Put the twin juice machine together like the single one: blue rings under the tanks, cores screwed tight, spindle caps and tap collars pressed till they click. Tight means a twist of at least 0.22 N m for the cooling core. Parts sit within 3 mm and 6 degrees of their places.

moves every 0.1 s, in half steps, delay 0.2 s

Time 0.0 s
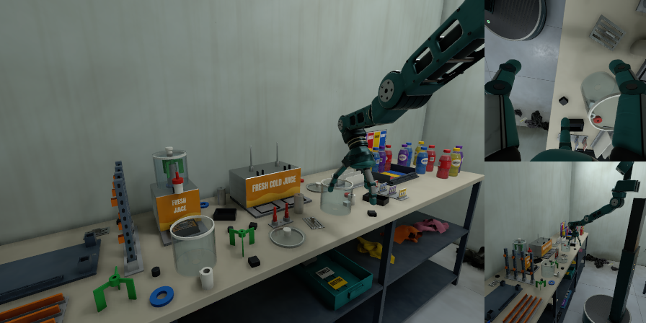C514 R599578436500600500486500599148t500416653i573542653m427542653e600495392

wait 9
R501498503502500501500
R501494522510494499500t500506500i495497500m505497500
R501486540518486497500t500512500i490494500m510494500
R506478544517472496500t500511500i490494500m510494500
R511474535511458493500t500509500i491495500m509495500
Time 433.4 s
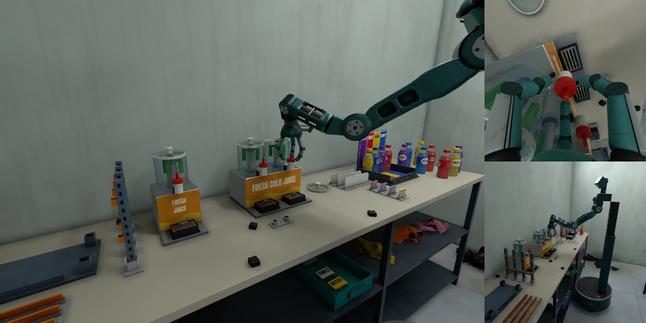C514 R554559497501600500465500406051t500466653i529517652m471517653e600522445

Rt500503500i498499500m503499500
R501500502500500500500t500505500i496498500m504497500
Rt500505500
R500500500t500505500i496498500m504497500
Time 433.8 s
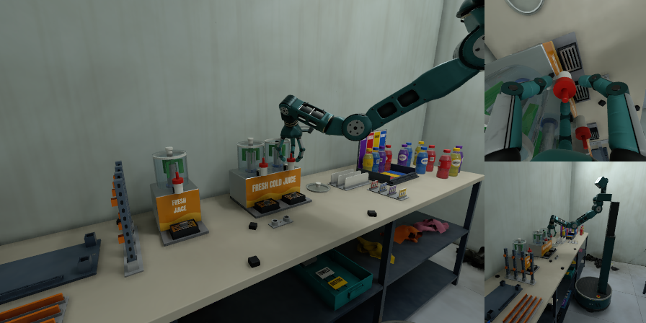C514 R554560497500600499465499406048t500468653i528516652m472516652e600522445

Rt500505500i496498500m504497500
Rt500505500i496498500m504497500
Rt500501500i496498500m505497500
Ri496498500m500500499
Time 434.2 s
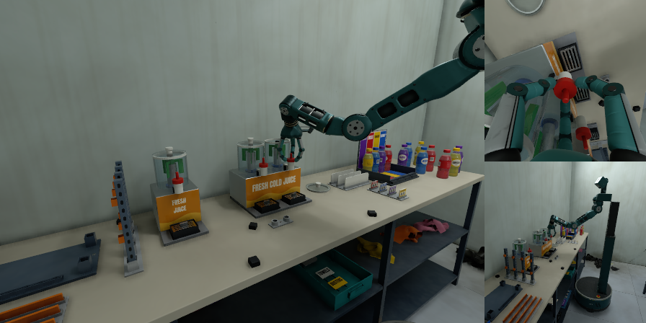C514 R554560497500600500465500406037t500474653i524514652m476514653e600522445

Rt500507498i494496498m508496497
Rt500519492i481489490m520488489
Rt500523489i477486486m526485485
Rt500521490
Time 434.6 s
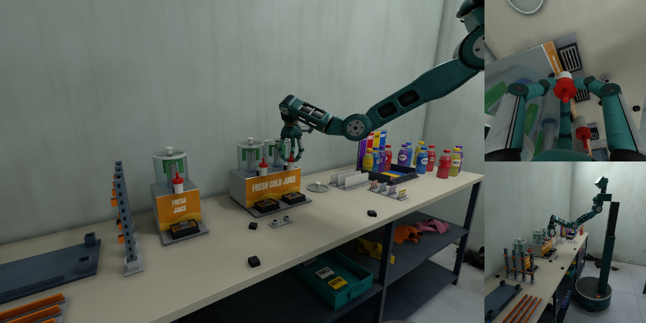C514 R554560497500600500465500406034t500475653i522512652m478513652e600522445

Rm524486487
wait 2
Rt500522489i476486486m526485485
Ri475486485m526484484
Rt500523488
hold
R500504500
R500510500
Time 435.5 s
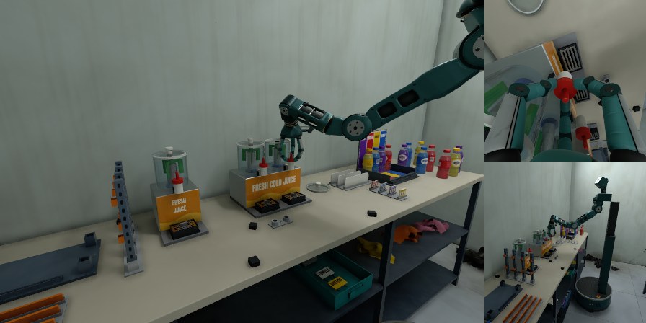C514 R554560497500600500465500406031t500476652i520512651m479512652e600522445

R500514500t500524488i473484484m528483483
R500518500t500527486i470482480m531481479
R500522500t500529484i467481477m534479476
R500526500t500531482i466480475m536479474
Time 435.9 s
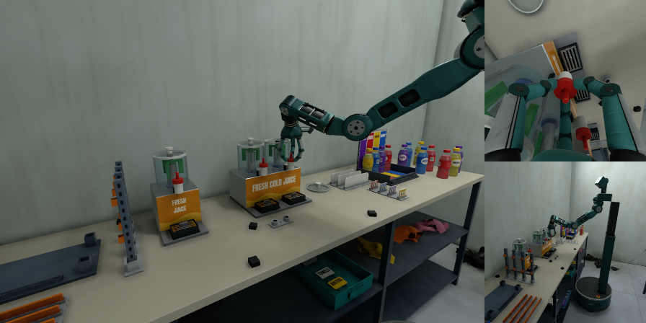C514 R554560497500600500465500406031t500477652i520512651m479512652e600522445

hold
Rm536479474
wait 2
R500530500t500533480i463479472m539478470
R500536500i463478471m539477469
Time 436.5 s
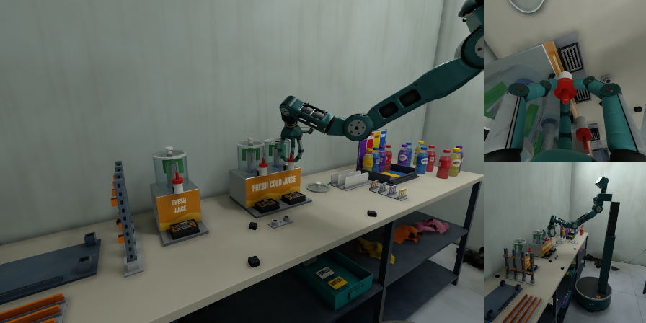C514 R554561497499600501465501406030t500477652i520512651m479512651e600522445

R500540500t500533480
R500544500
R500544500
R500544500
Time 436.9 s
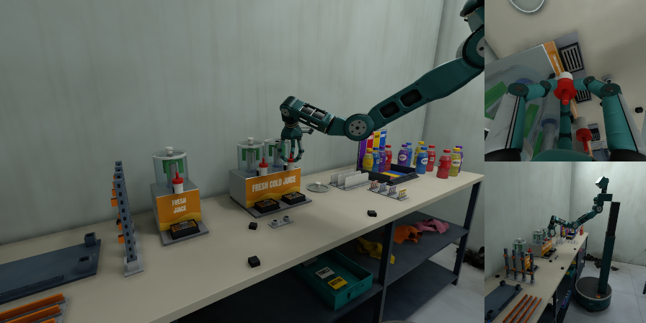C514 R554561497499600502465502406030t500477651i520512650m479512651e600522445

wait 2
R500530500
R500516500
R500504500
R500492500
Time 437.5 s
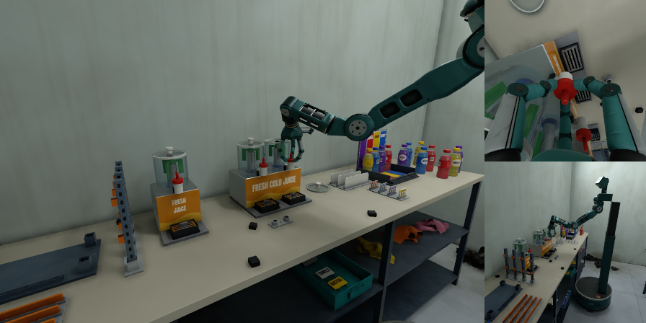C514 R554561497499600502465502406030t500477651i520511650m479512651e600522445

R500490500
hold
hold
R502498499500500500500
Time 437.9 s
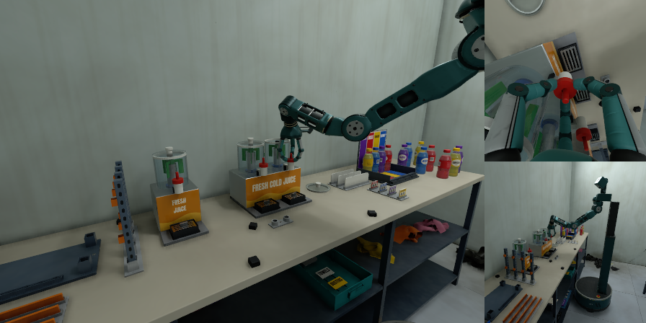C514 R554561497501600500465500406030t500477651i520512651m480512651e600522445

hold
hold
hold
Rt500522490i475485485m526485485
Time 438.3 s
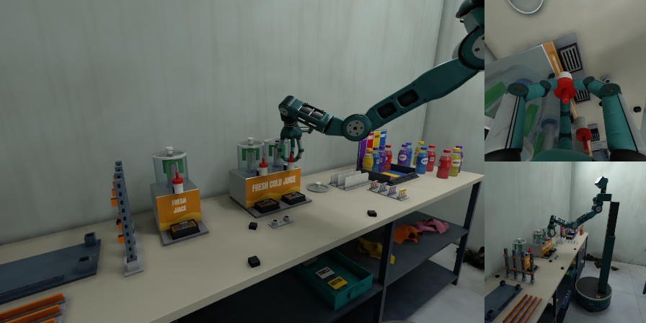C514 R554561497501600500465500406030t500477651i520511651m480512651e600522445

Rt500504498i495497498m505497498
Rt500499500i501500500m499500500
Rt500499500
Rt500499499i501501499m499500499
R502500499t500498499i501501499m499501499
Rt500494500i505503500m495503500
Rt500493501i506503501m494504500
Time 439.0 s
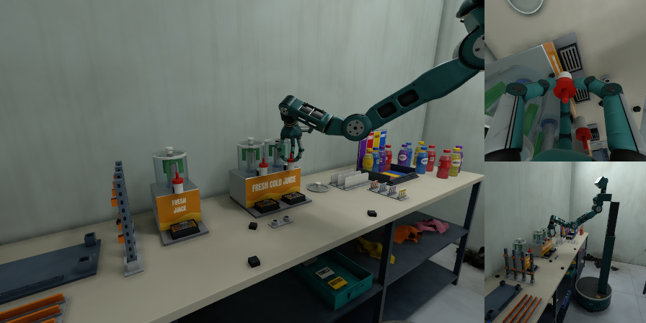C514 R554560497501600500465500406035t500474652i522513651m477513652e600522445

Rt500495501
Ri503502501m498501501
hold
hold
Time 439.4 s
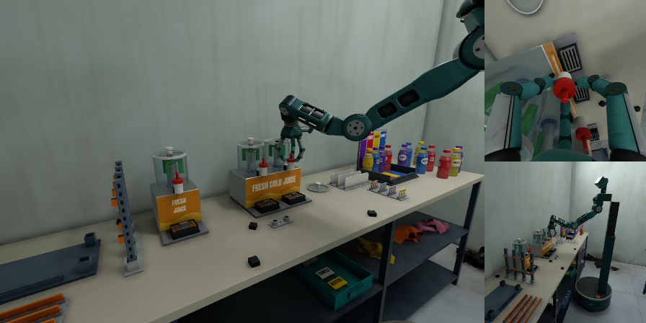C514 R554560497501600500465500406048t500467652i527516652m472516652e600522445

R500464500
R504428505501500502500t500502501i498499501m503498500
R523422518504498502500t500503499i496498499m505497498
R549438528507498502500t500513496i484491494m517490493
R574476535510496503500t500503499i496498499m504498499
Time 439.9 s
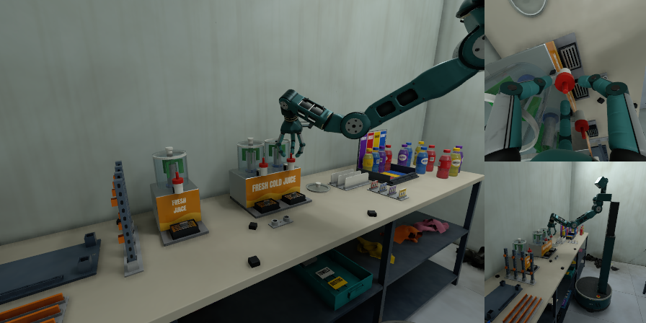C514 R555553497500600500465500406049t500467652i528516652m472516653e599520446

R585520536510494503500t500509497i489494496m510494496
R583552538507494502500t500494502i508504503m491505503
R572566539t500495502m492505503
R561576542499498498500
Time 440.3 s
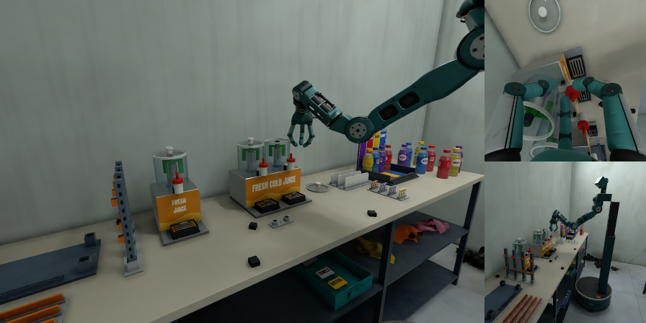C514 R569547504498600507468506405029t500475650i519511650m482511649e607526448

R552580546
R547582550496500498500
R546582551496500498500
R543582550496500498500
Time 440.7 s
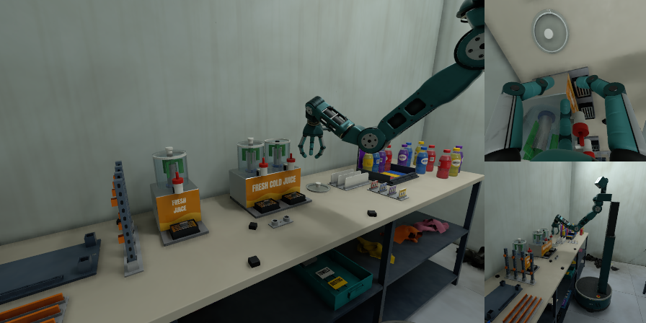C514 R583563514498600507470506405043t500470652i526515652m474515652e619535449

R541582552496500498500
R540584550496500498500
R538582547496500498500
R528574534
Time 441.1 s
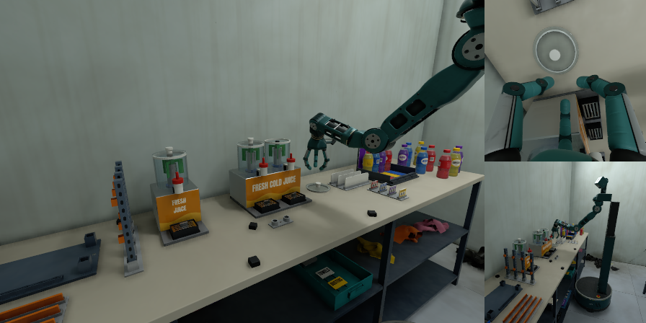C514 R592581525499600502470502405043t500470652i526515652m474515652e625535453

R517560520500500500500
R509534508
R502510503
hold
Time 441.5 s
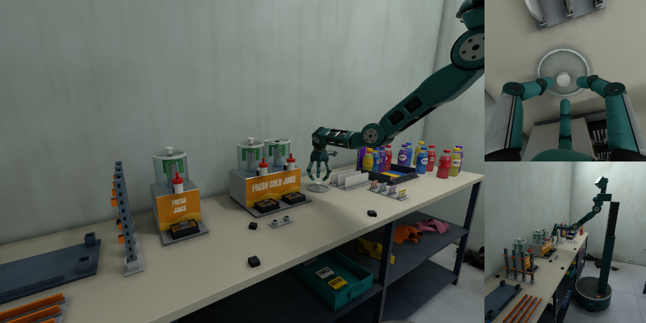C514 R599598532500600499470500405043t500470652i526515652m474515652e626531459

hold
R498512501
R498524501
R498528501
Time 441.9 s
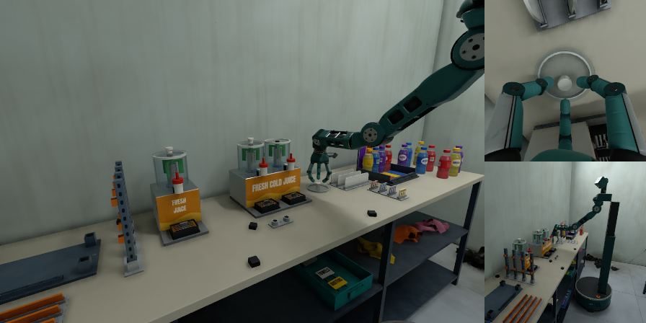C514 R599599533500600500470500405043t500470652i526515652m474515652e626531459

R498526501
R498516501
R500506500
R500500500
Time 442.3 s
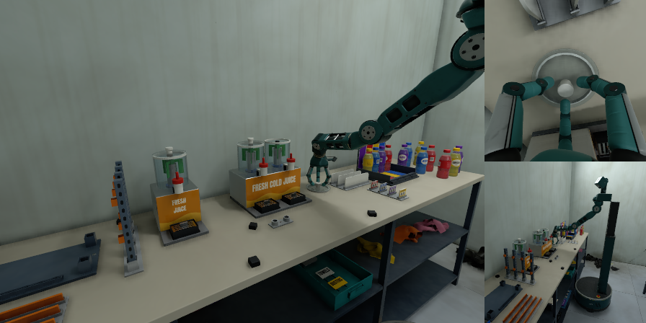C514 R599605533500600500470500405043t500470652i526515652m474515652e625529461

Rt500502500i498499500m502499500
Rt500504500i496498500m504498500
hold
Rt500504500i496498500m504498500
Rt500504500i496498500m504498500
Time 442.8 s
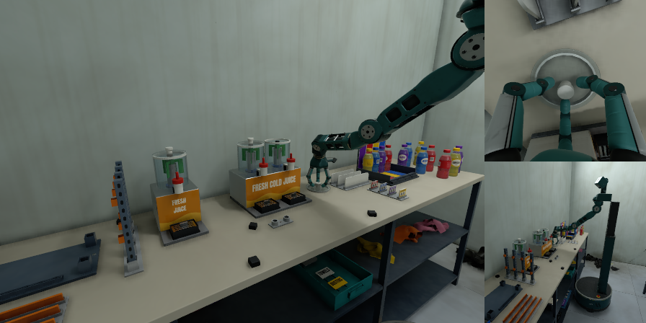C514 R599605533500600500470500405040t500472652i525514652m475514652e625528461

Rt500504500i496498500m504498500
Rt500504500i496498500m504498500
Rt500504500i496498500m504498500
Rt500504500i496498500m504498500
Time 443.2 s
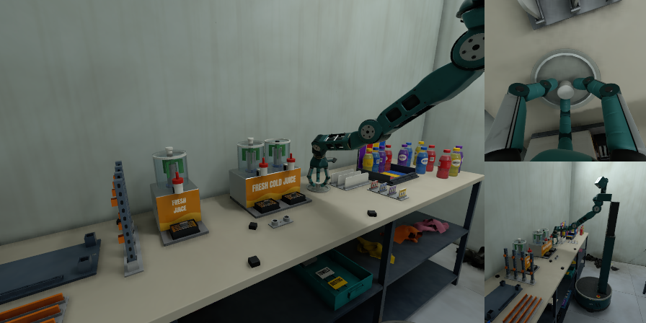C514 R599605533500600500470500405030t500477652i520512652m480512652e625528461

Rt500501500i499499500m501499500
Rt500504498i494496497m506496497
Rt500508496i489493494m512493494
Rt500510495i486492492m514492492
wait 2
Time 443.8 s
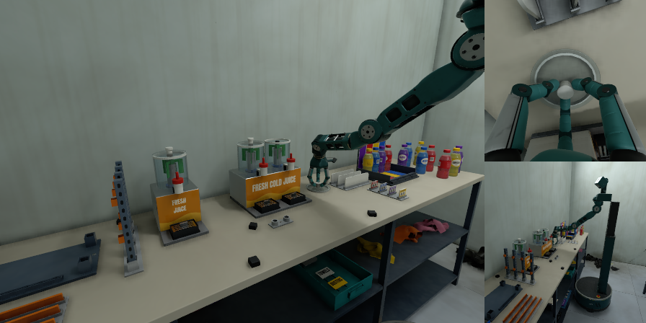C514 R599605533500600500470500405024t500480652i518510652m483510652e625528461

R494466502i487493494
R485432506m512493494
R471412512503498500500
R461406514504498502500
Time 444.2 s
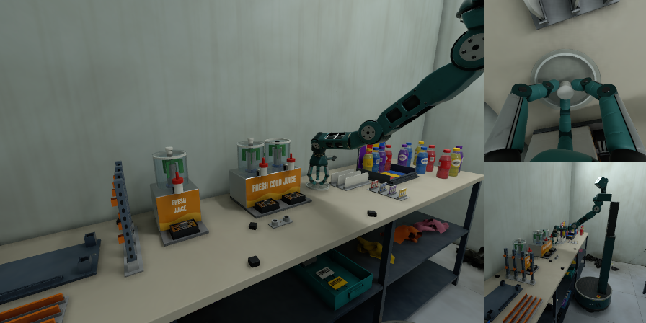C514 R598600534500600500470500405023t500481652i517510652m483510652e625529461

R452402516504498502500
R450404517503498500500
R452404519503498500500
R454404519504498502500
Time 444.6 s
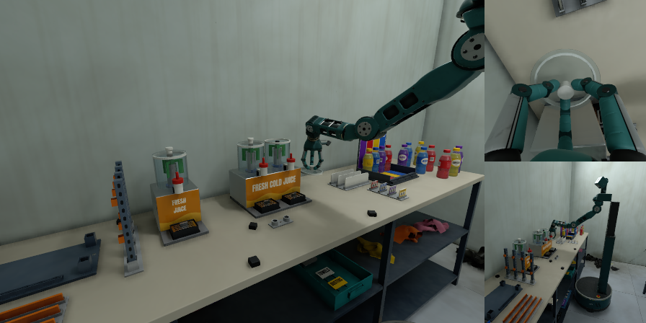C514 R589580537499600503471503404023t500481652i517510652m483510652e621526462

R457400520507498502500
R460400520508496504500
R464400522509496506500
R466400521511494504500
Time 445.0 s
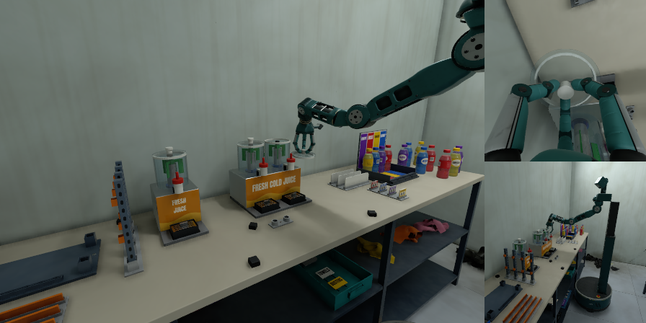C514 R579558541498600507473507404023t500481652i517510652m483510652e614515467

R462402516511492504500
R456406508508492504500
R442422489501490504500
R426442465495486504500
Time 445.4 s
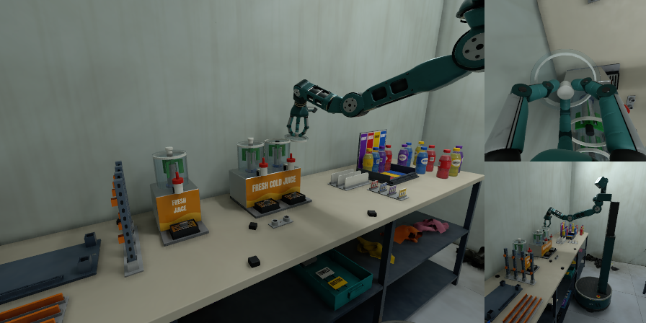C514 R571537545494599515477513403023t500481652i517510652m483510652e609504470

R421472444491484502500
R423494430486482498500
R431506424487478492500
R439512426488474487500
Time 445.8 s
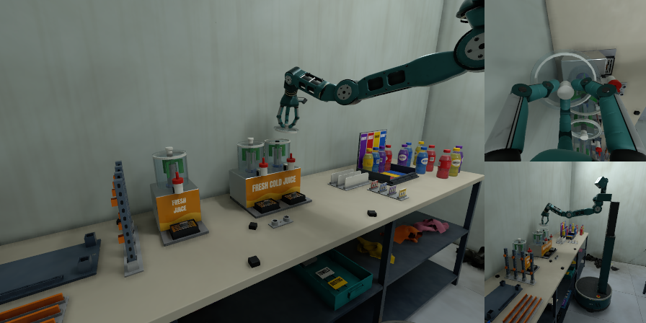C514 R555527536491599509488508401023t500481652i517510652m483510652e602492468

R456524438490478487500
R473528458496482491500
R487520480498490494500
hold
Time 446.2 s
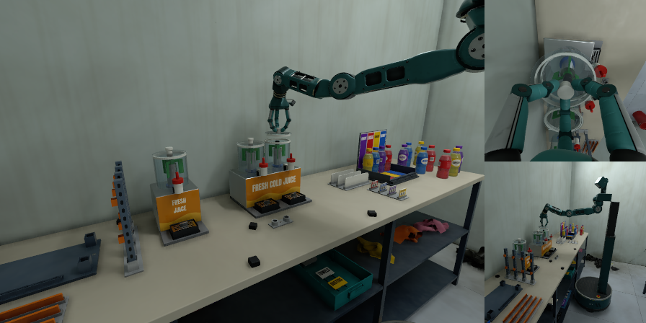C514 R543531521499600500505500400023t500481652i517510652m483510652e594487462

hold
hold
R501506502502500499500
R501514504503500498500i487492493
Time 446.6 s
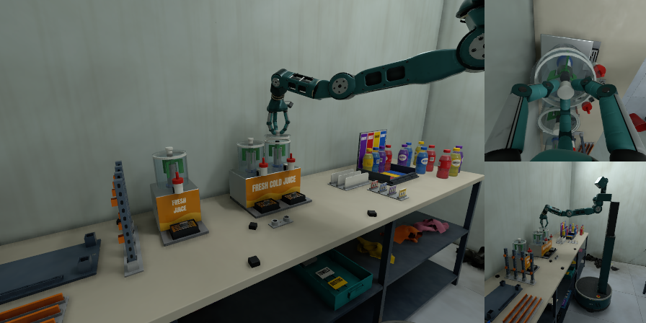C514 R542532520501600500508500400023t500481652i517510652m483510652e593487461

R500518503
R500518500
R500518500
R500516500
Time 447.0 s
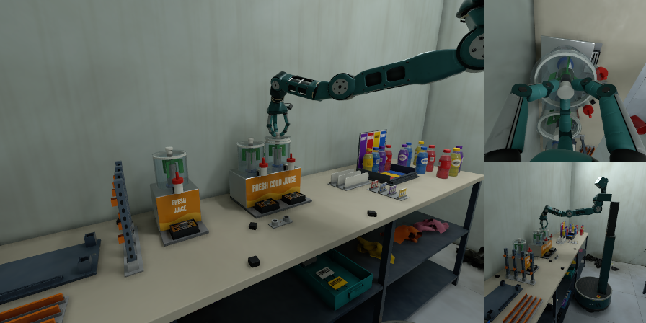C514 R542535520502600501508501400023t500481652i517510652m483510652e593488460

hold
hold
hold
hold
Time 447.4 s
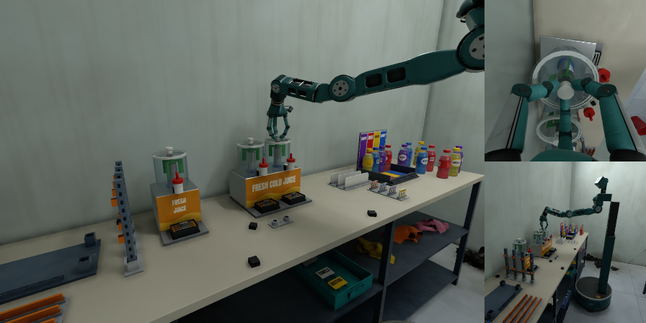C514 R542538520502600501508501400023t500481652i517510652m483510652e593489460

hold
R500502500
Ri488491493
Ri488491493
Ri488491493
Ri488491493
Ri488491493
Rt500505498i494495497m506497497
Rt500500501i499500500m501500500
Rt500499500i501500500m499500500
Rt500498500i501501500m499501500
Rt500498499i502501500m498501500
Rt500497500i502501500m498501500
Rt500496500i504502500m496503500
Rt500496500
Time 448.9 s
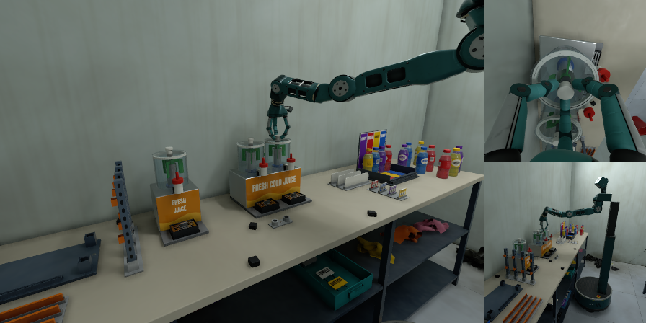C514 R542538520502600501508501400027t500478652i519511652m481511652e593489460

Rt500497500m497502500
hold
hold
hold
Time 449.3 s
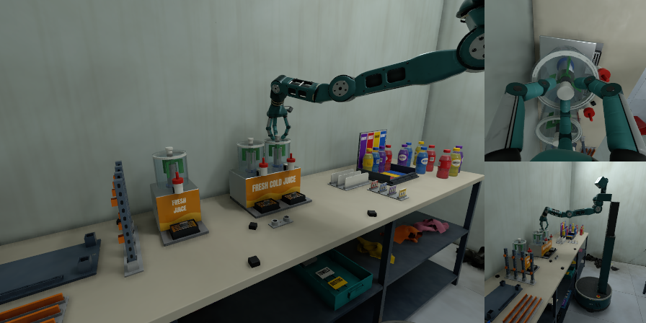C514 R542538520502600501508501400036t500473652i523513652m477513652e593489460

R502478499
R503456498
R508452491
R518460484499500498500
R525468476
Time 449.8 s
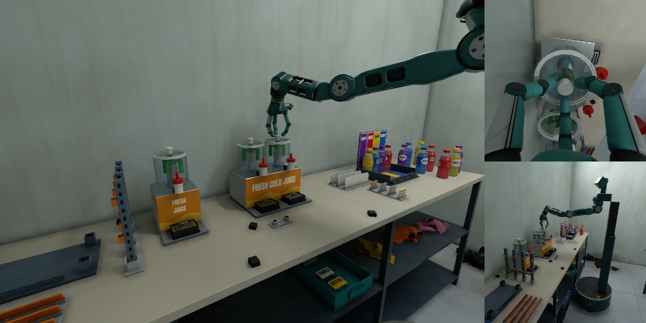C514 R542534520502600501508501400037t500473652i523513652m477513652e593489460

R527468472
R527478472
R523486478
R513494488500500500500
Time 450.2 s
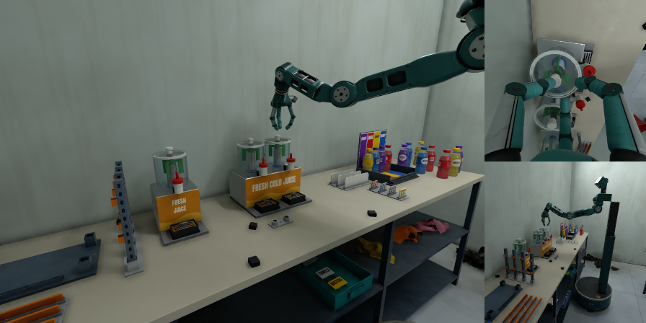C514 R547526516502600501508501400037t500473652i523513652m477513652e594495459

hold
hold
hold
R500500500
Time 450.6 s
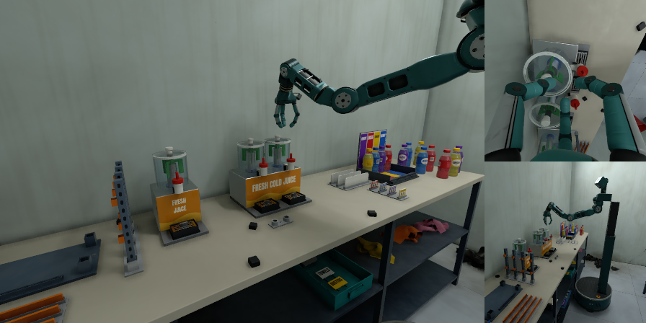C514 R551524512502600501508501400037t500473652i523513652m477513652e595500458

hold
R507494500t500494500i506503500m494503500
R517484500500498500500t500488500i511506500m490506500
R531484502500494500500t500485500i514508500m487508500
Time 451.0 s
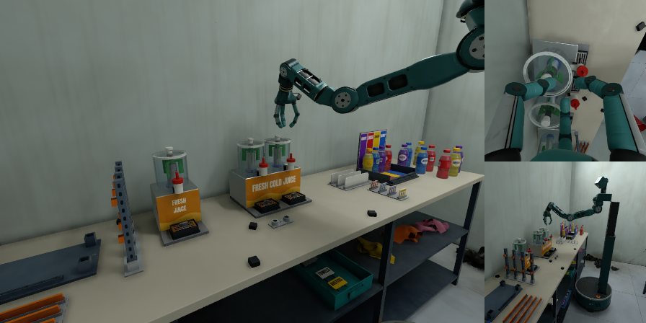C514 R551524512502600501508501400037t500473652i523513652m477514652e595499458

R547490502500492500500i510506500
R558496501500490500500
R563498500498490501500
R566500501500490503500
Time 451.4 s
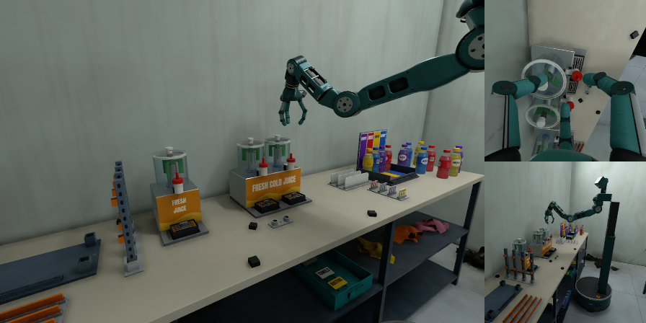C514 R558521513502600502512501401067t500458652i536521652m464521652e598503459

R564502499501490502500
R562502499500490500500
R559502498497490500500
R549508498497492500500
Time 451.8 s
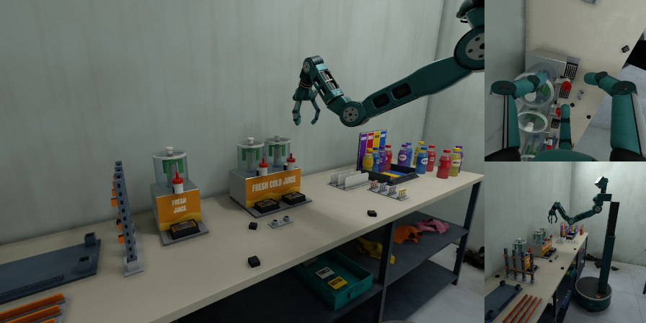C514 R573521513500600502520502402070t500457652i537522652m463522652e605512461

R530516497497496500500
R513514498
R503508498499500498500
hold
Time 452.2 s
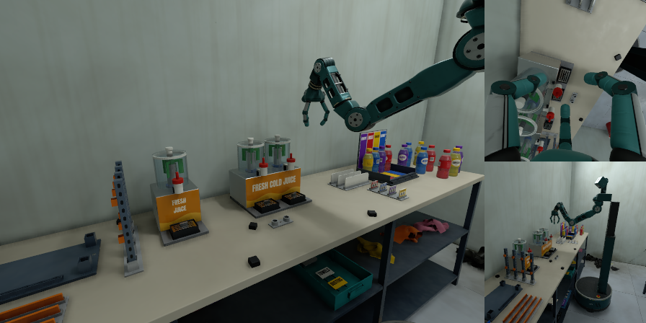C514 R582523512500600501525501403070t500457652i537522652m463522652e611517463

R500500500
hold
hold
hold
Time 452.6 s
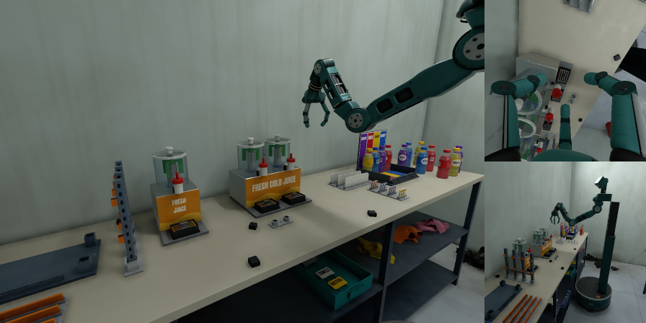C514 R582524512500600500525500403070t500457652i537522652m463522652e612518462

hold
hold
hold
hold
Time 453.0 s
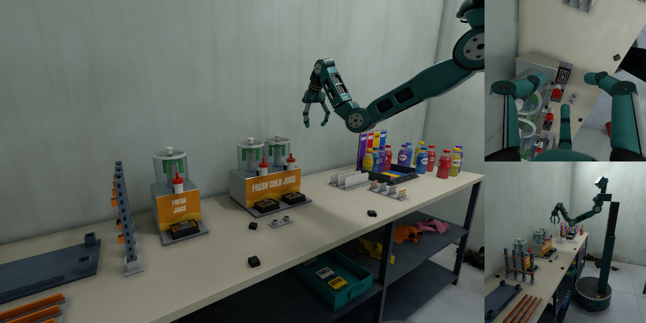C514 R582524512500600500525500403070t500457652i537522652m463522652e612518462

hold
hold
hold
hold
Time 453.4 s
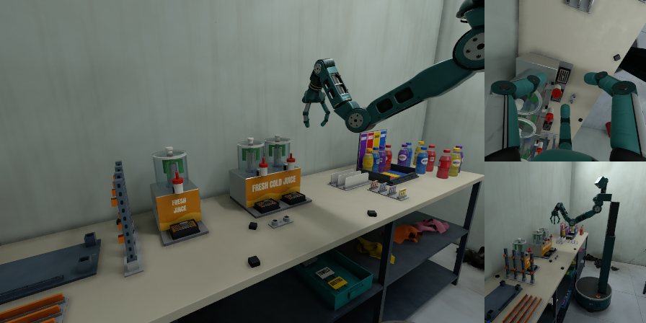C514 R582524512500600500525500403070t500457652i537522652m463522652e612518462

done
